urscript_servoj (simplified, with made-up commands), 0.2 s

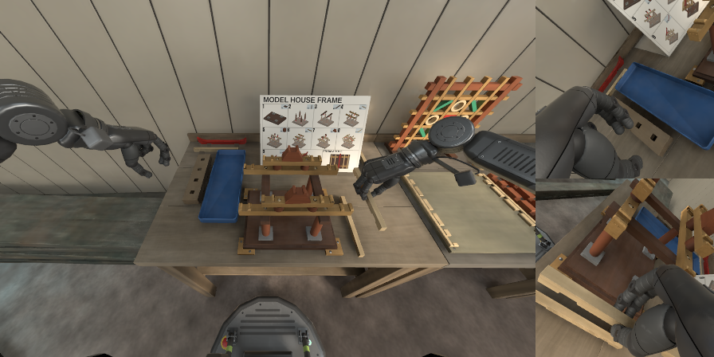R joints 92 71 -92 99 123 -71 -68, 417 -297 921, 0 -1 -100, 0 100 -1, 9, tips 15 35 124, 24 59 125, 6 59 125, -10 41 58, -21 40 52. L joints 103 78 -85 121 87 -67 21, 431 289 1022, -1 0 -100, -91 42 1, 34, tips 15 -22 124, 23 -71 125, 7 -71 125, -10 -40 66, -22 -39 59. Torso joints 262. Base. Head 0 45. Camera 105 0 1348, 66 0 -75, 0 -100 0
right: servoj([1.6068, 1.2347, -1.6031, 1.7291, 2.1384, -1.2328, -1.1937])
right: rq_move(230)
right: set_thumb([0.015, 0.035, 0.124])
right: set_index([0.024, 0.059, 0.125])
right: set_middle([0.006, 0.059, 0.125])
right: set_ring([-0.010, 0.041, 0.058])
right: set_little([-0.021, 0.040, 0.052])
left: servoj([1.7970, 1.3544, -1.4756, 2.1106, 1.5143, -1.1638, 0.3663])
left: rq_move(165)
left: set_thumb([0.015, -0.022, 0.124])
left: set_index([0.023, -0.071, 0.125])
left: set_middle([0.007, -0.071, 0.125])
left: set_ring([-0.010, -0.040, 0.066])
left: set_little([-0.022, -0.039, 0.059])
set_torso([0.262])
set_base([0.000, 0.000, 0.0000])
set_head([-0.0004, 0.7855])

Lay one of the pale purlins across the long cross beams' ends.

right: servoj([1.7331, 1.2009, -1.6020, 1.7741, 2.1715, -1.2781, -1.0642])
right: rq_move(255)
right: set_thumb([0.016, 0.050, 0.119])
right: set_index([0.023, 0.052, 0.123])
right: set_middle([0.006, 0.054, 0.123])
right: set_ring([-0.011, 0.041, 0.057])
left: rq_move(164)
left: set_little([-0.021, -0.039, 0.059])
set_base([0.000, 0.000, -0.0002])
set_head([-0.0006, 0.7832])
